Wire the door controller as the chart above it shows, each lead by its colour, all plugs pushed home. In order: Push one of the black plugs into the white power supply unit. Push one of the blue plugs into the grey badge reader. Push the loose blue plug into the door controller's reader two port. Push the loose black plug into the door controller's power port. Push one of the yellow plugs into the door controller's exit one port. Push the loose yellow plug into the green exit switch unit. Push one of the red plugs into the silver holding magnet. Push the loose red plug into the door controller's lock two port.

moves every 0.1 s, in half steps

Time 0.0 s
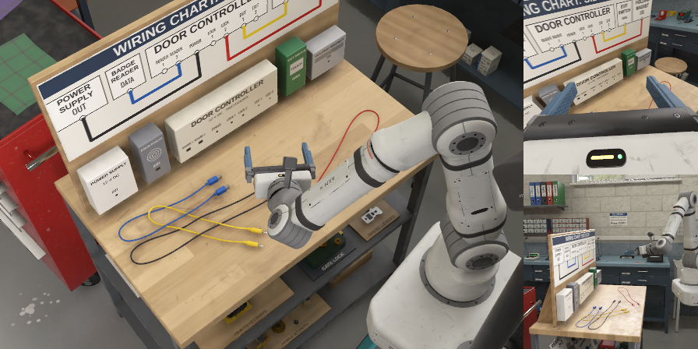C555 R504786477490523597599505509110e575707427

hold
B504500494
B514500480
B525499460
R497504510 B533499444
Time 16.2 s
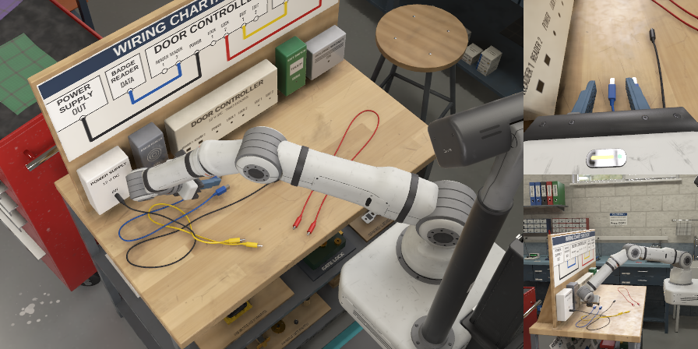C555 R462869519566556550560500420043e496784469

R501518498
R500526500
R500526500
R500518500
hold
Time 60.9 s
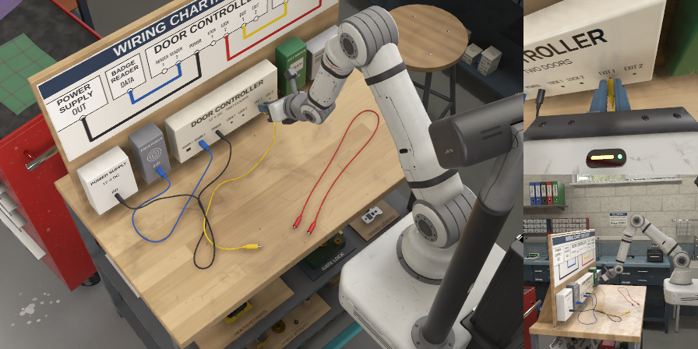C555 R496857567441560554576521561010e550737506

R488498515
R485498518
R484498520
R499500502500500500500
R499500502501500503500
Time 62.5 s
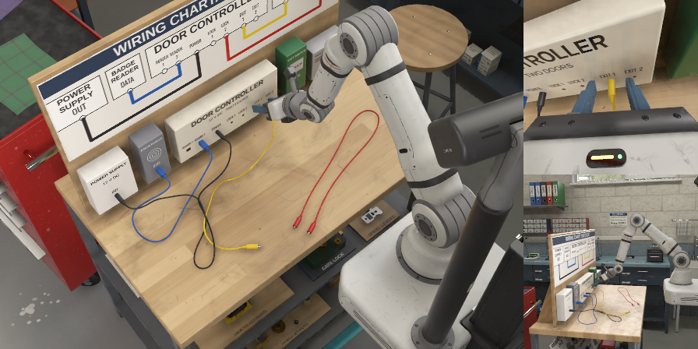C555 R495855568441559554577521561046e550736506

R532472489487508500500
R549474482477518500500
R558472481469524497500
R555472484468526494500
R545470487471526493500
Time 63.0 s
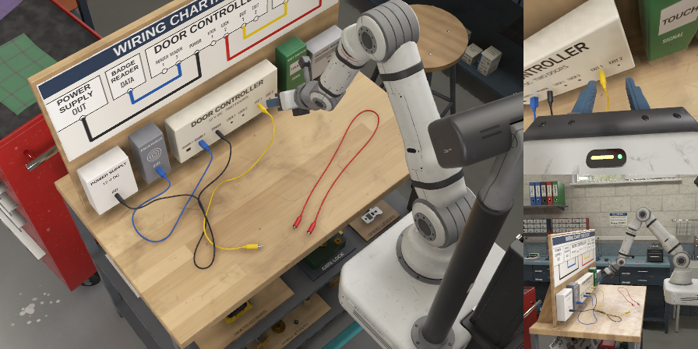C555 R507848564449570550585530544046e558725498

R535470487471528491500
R523468485474530488500
R511468483477532487500
R498472478480532486500
R490476475484534485500
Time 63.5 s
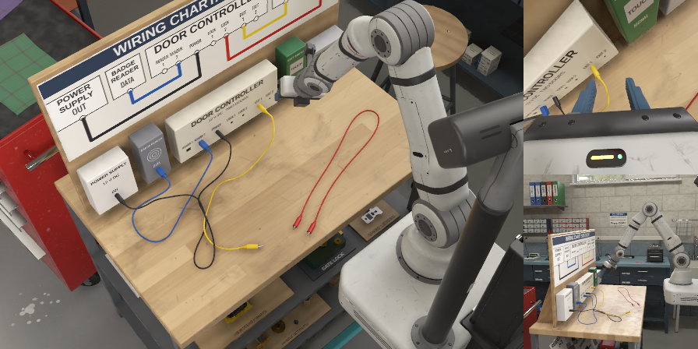C555 R512841560469584544595528513046e561718488

R482480468487534484500
R479488460491536484500
R473496453493536485500
R470504448497538484500
R468512443499538485500
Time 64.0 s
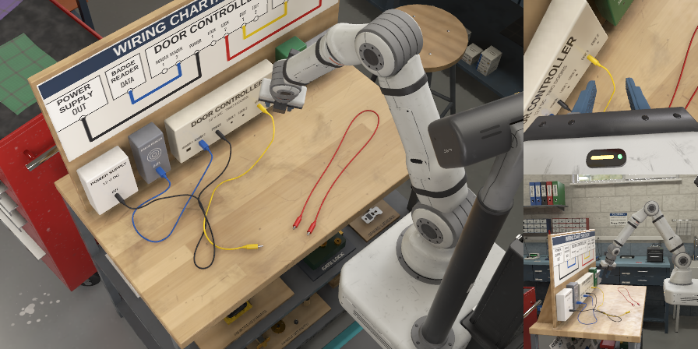C555 R506838550495590543597515480046e553718480

R469518435502538484500
R467522428504536484500
R467526422506536485500
R470530416507536486500
R473532411507538486500
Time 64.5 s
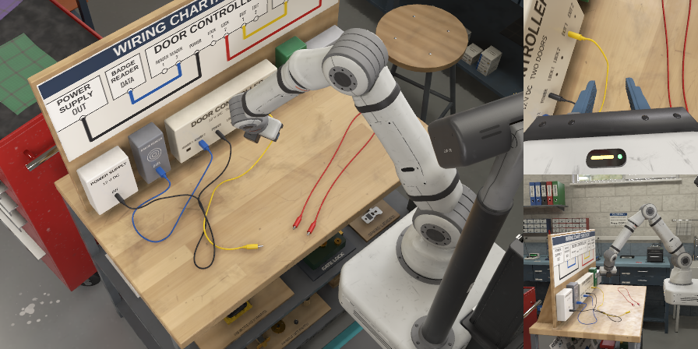C555 R498844531522587544587504450046e538724474

R475534407507538486500
R476534404507536486500
R477536402507536486500
R480536401507536486500
R481536401507536488500
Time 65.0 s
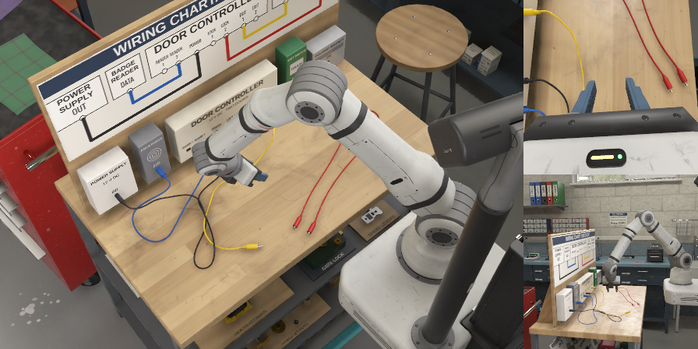C555 R492853506546580539566499425046e521735465

R485536403507538488500
R488534406505538487500
R489534410505538487500
R490534417505538487500
R493534423505538487500
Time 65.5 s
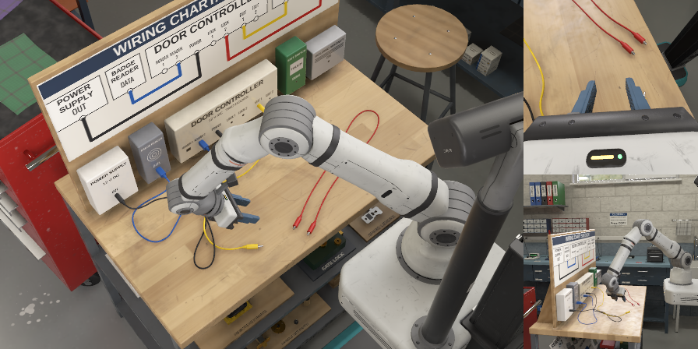C555 R488861483566571525538498407046e508749458

R496534432505538487500
R500532442505538487500
R504528455505538487500
R506522466504536489500
R504512482502522494500
